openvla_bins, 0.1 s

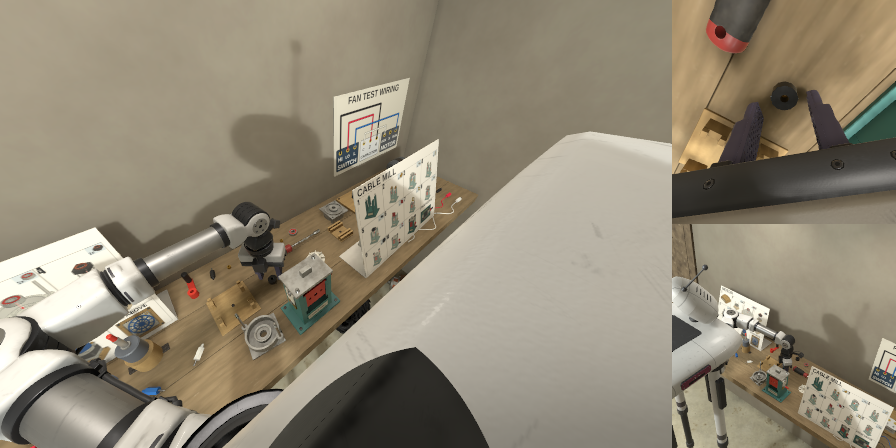R -194 150 661, -1 72 70, 100 1 -1, 44. Base. Camera 607, 0 -72 -69

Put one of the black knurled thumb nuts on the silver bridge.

128 130 131 128 128 128 103 128 128 128
